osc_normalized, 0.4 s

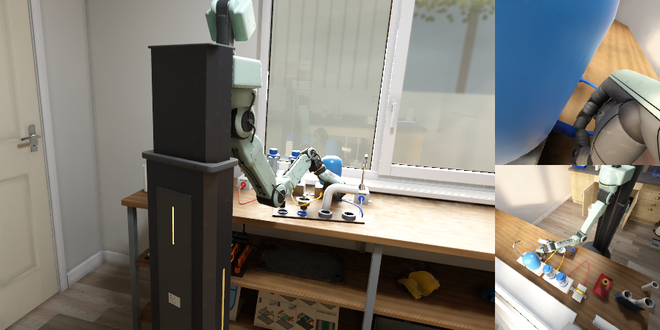R 758 -152 25, 21 -2 -98, 19 -98 6, 0, tips 18 50 127, 25 62 131, 9 54 75, -14 52 67. Base. Camera -768 -608 542, 82 53 -23, 55 -84 4

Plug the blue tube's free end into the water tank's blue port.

[-0.010, -0.010, 0.001, 0.000, 0.000, 0.000, 1.00, -0.024, -0.179, 0.100, -0.040, 0.194, 0.116, -0.006, -0.013, 0.055, 0.000, -0.017, 0.047, -0.002, 0.000, -0.001]
